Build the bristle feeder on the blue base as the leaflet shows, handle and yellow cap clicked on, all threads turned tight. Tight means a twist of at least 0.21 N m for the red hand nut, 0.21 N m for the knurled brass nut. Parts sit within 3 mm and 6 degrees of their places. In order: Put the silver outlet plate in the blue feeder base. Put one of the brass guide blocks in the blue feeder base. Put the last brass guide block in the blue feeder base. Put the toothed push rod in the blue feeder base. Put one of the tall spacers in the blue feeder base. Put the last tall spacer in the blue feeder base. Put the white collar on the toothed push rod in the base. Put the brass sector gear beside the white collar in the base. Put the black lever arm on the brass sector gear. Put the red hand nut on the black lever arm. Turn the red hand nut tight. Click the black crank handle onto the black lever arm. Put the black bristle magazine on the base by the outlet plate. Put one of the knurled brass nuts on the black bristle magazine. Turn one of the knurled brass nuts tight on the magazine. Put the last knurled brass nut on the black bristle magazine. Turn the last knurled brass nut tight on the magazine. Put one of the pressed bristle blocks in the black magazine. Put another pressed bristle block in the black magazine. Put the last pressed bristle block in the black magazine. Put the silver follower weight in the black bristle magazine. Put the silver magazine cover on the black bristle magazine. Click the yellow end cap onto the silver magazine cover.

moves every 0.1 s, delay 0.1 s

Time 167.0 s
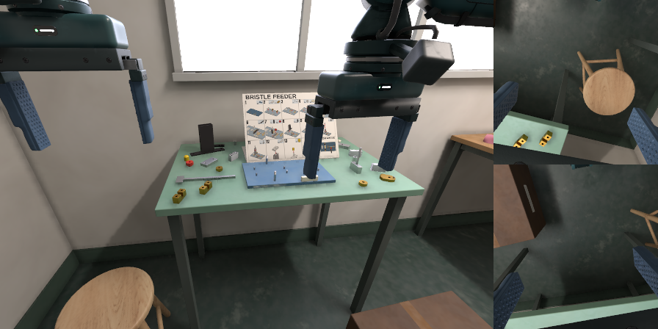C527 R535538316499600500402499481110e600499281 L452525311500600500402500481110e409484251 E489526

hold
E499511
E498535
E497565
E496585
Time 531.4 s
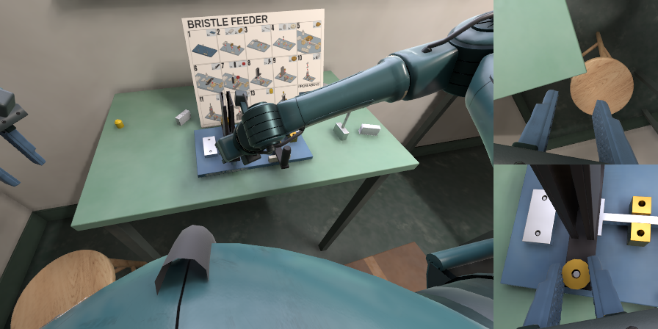C550 R489603343477582553592501538025e571533321 L406572304500600500468500405036e369520239 E488550

R501498501501539501500
R501498501501539501500
R501498500501539501500
R501498500501539501500e463509501
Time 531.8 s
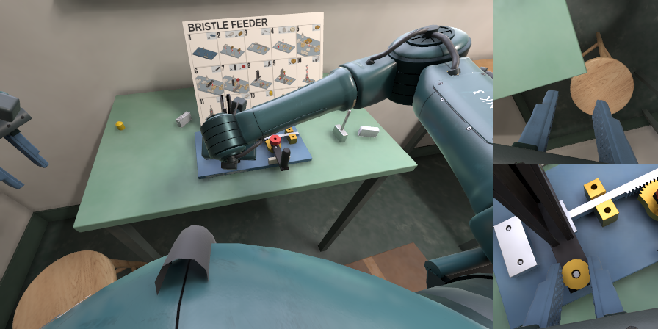C550 R490605343505582557600501491025e559537323 L406574304500600500468500405036e369521239 E488550

R501498500501539501500
R501498499501537500500e469504497 Le500503500
R500498499501530500500e474496497
R500498500501523500500e480490497 Le500500500
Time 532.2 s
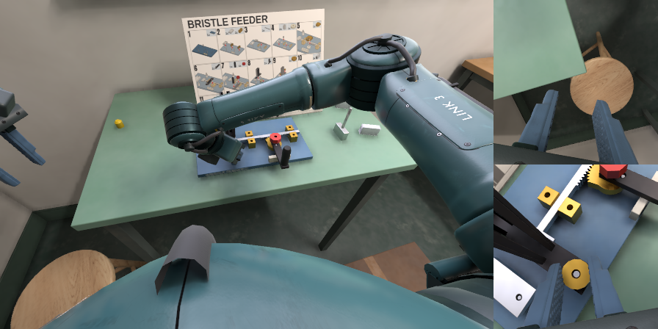C550 R491603343534582546580500440025e545539323 L406572304500600500468500405036e369520239 E488550

R500498500501519500500e483489497 Le500501500
R500498500501518500500e485491497
R500498500501518500500e485489496
R500498500501519500500e486492496
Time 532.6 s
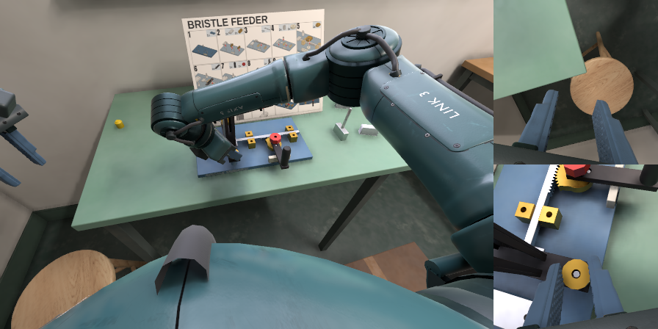C550 R491604342547582534559500419025e538537322 L406573304500600500468500405036e369521239 E488550

R500498500501519500500
R500498499501517500500e489498497
R499498500501511500500
hold
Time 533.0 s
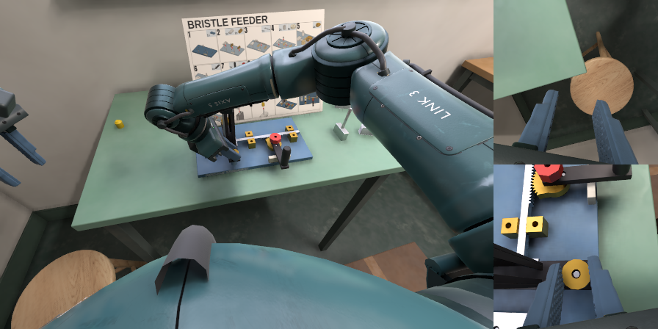C550 R491603342554581522537500407025e533534320 L406572304500600500468500405036e369520239 E488550

hold
R499499500501501500510
hold
hold
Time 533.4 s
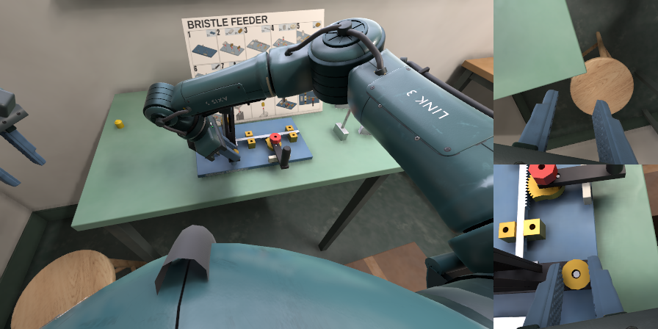C550 R491603342555581520534501406030e532534320 L406572304500600500468500405036e369520239 E488550

hold
R500500500499497501500
R500500501499484500500
R500499501500471500500
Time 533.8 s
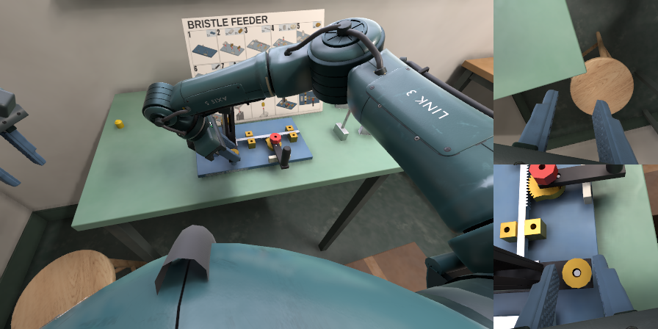C550 R491603342554581521535501406035e532534320 L406572304500600500468500405036e369520239 E488550

R499499501500465500500
R499500501500464500500
R498500501500464500500
R499500501500464500500e525485502
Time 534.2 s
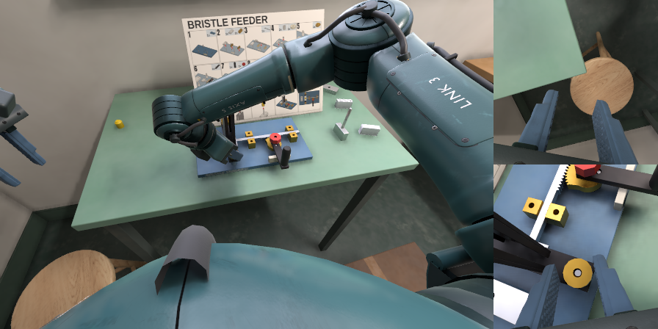C550 R490602343539581543572501431035e539529321 L406572304500600500468500405036e369520239 E488550

R498500501500464500500
R498500501500464500500
R498500500499464500500
R499500500500464500500e533490498
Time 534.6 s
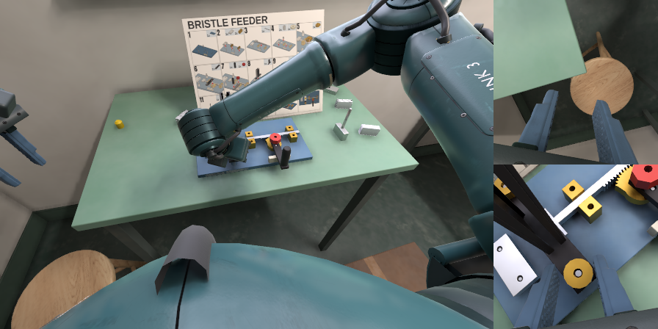C550 R490603343513581557597501477035e550524322 L406573304500600500468500405036e369520239 E488550

R499500500500464500500
R498500499500467500465
R499500499500480500500
hold
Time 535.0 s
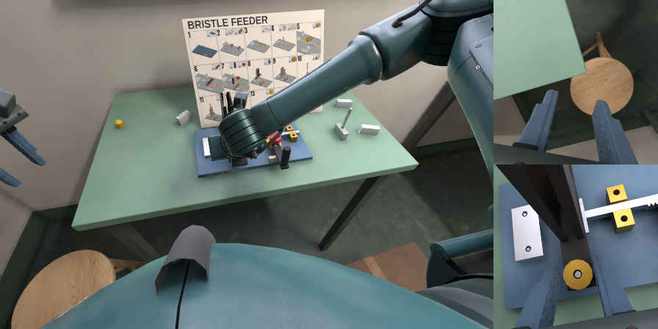C550 R489603343483581556596501527030e564521321 L406573304500600500468500405036e369520239 E488550

hold
R499500500500502500500
R499500500500508500500
R499500500500515500500e483500502
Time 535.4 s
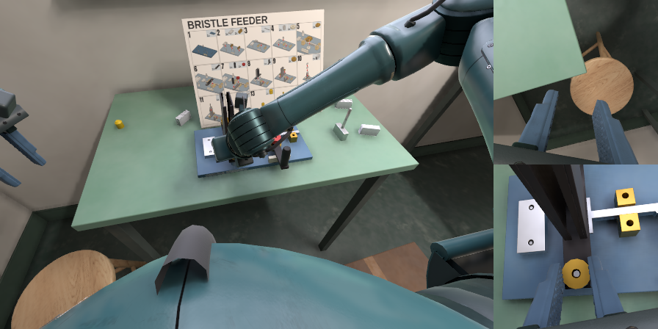C550 R490603343480581555594501533025e566521321 L406573304500600500468500405036e369520239 E488550

R499500500499519500500
R499499500499520501500
R499499500500521501500
R499499500500519501500
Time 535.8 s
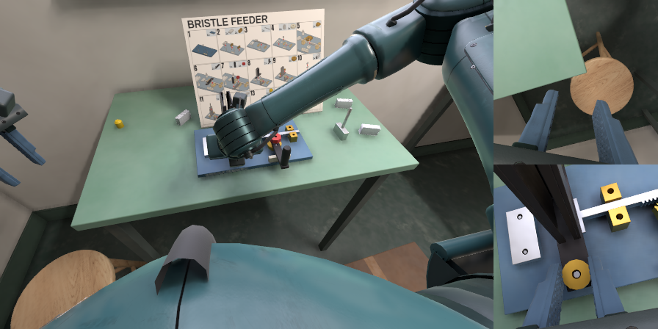C550 R490602343492581557599500513026e560521321 L406572304500600500468500405036e369520239 E488550

R499499499500512501500
R499499499500506501500
hold
hold
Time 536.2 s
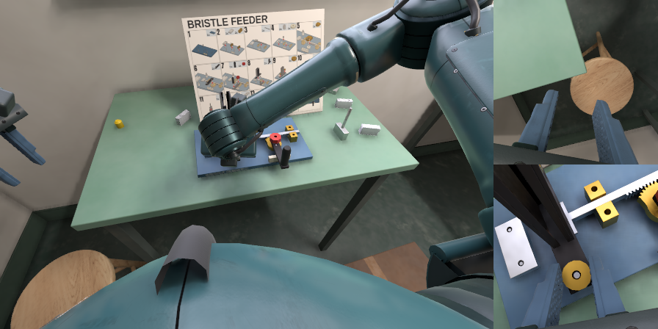C550 R490602343502581558600500497027e555522322 L406572304500600500468500405036e369520239 E488550

R499499499500509501500
R499499499500516501500
R499499499500520501500e480503500
R499500499500520501500
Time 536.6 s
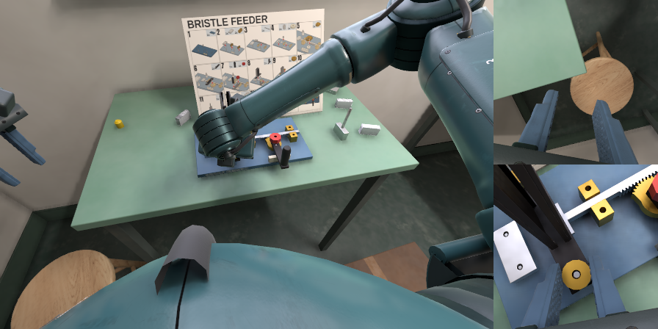C550 R490602343507581558599500487027e553523322 L406572304500600500468500405036e369520239 E488550

R499500499500519501500
R499500499500518501500
R499500499500512501500
hold
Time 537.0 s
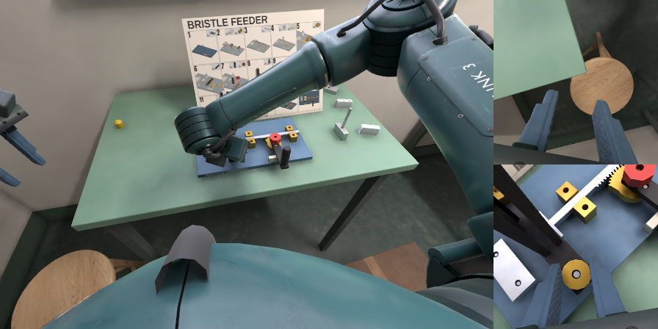C550 R490603343522581554593501462026e546525322 L406572304500600500468500405036e369520239 E488550

hold
R499500500500508500500
R499500499500516500500
R499500499500519500500
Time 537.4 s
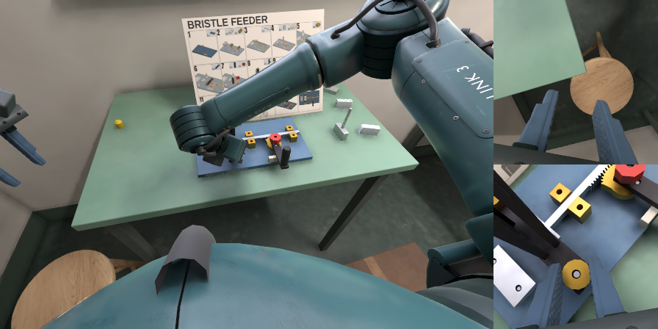C550 R490603343526581552589501455026e544526322 L406572304500600500468500405036e368520239 E488550

R499500499500519501500
R499500500501514501500
hold
hold
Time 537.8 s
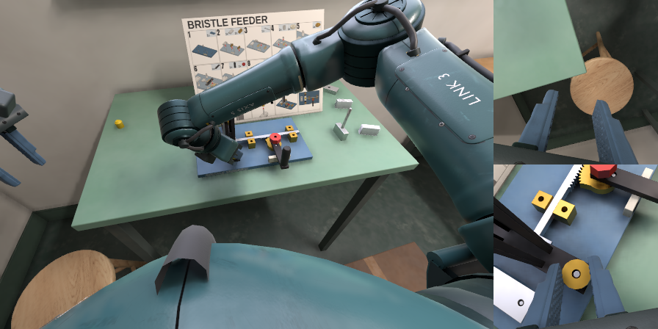C550 R491603343537581545578500437026e540528322 L406572304500600500468500405036e369520239 E488550

R499500500500503502510 L505504509499496498500
R499498500 L510507519499491495500
R500489500 L515511529498487492500
R503479500 L517512534498484491500e511496529
